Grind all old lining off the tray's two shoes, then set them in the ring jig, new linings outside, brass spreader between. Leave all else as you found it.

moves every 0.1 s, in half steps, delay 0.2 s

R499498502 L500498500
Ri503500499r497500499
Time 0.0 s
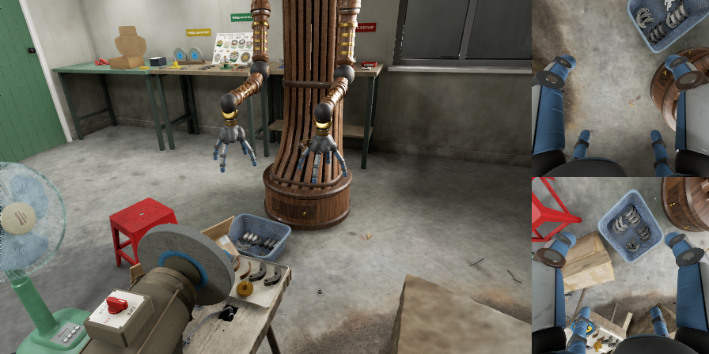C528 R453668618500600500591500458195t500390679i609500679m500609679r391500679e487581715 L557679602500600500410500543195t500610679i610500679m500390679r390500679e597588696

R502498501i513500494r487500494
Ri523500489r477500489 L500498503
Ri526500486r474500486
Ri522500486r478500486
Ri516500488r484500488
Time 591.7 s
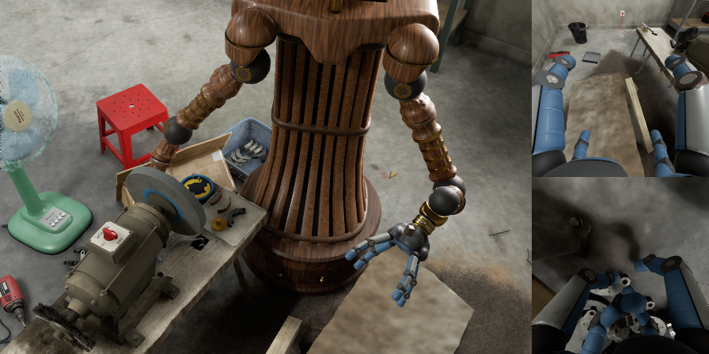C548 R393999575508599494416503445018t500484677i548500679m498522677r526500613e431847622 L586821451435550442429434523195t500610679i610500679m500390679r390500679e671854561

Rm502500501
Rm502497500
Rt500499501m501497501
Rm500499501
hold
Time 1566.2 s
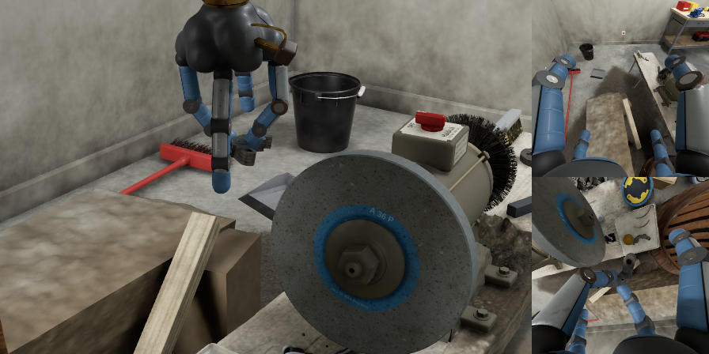C524 R489590490505600508401504511006t500482679i616500677m496508674r384500677e545510402 L369503582564550559572434478195t500610679i610500679m500390679r390500679e287536471

hold
hold
hold
hold
hold
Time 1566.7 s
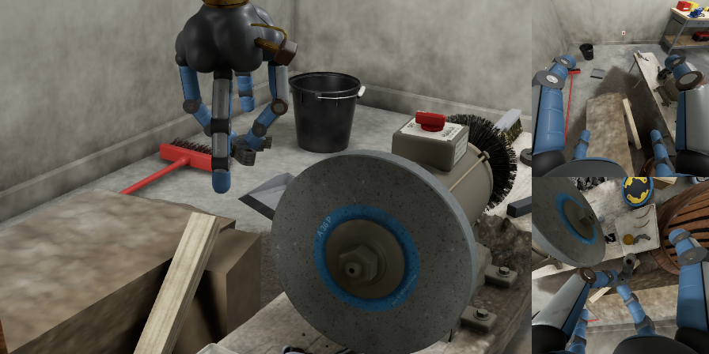C524 R489590490505600509401504511006t500482679i616500677m496508674r384500677e545510402 L369503582564550559572434478195t500610679i610500679m500390679r390500679e287536471

hold
hold
hold
hold
hold
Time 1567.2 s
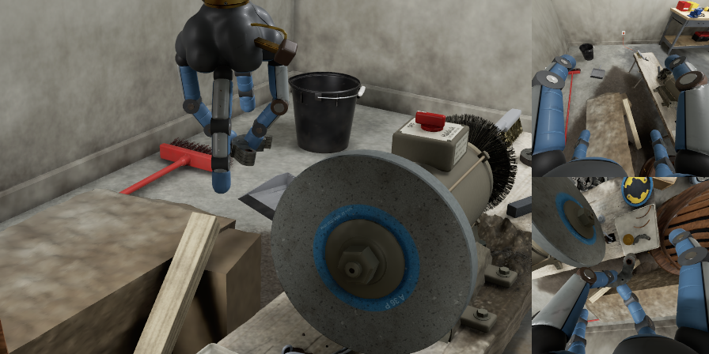C524 R489590490505600509401504511006t500482679i616500677m496508674r384500677e545510402 L369503582564550559572434478195t500610679i610500679m500390679r390500679e287536471

hold
hold
hold
hold
hold
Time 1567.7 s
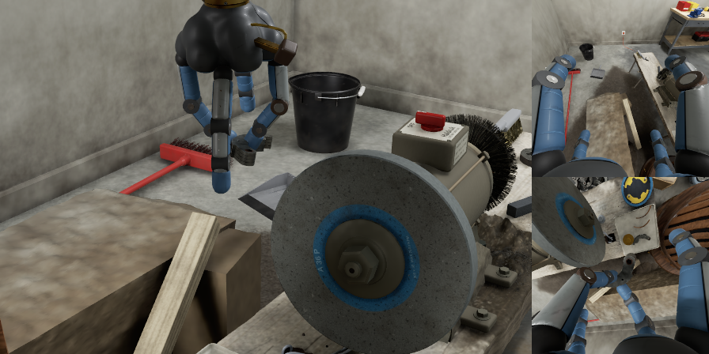C524 R489590490505600508401504511006t500482679i616500677m496508674r384500677e545510402 L369503582564550559572434478195t500610679i610500679m500390679r390500679e287536471

hold
hold
hold
hold
hold
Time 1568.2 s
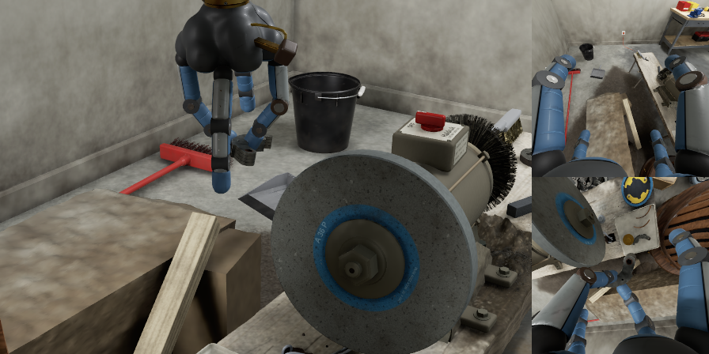C524 R489590490505600508401504511006t500482679i616500677m496508674r384500677e545510402 L369503582564550559572434478195t500610679i610500679m500390679r390500679e287536471

hold
hold
hold
hold
hold
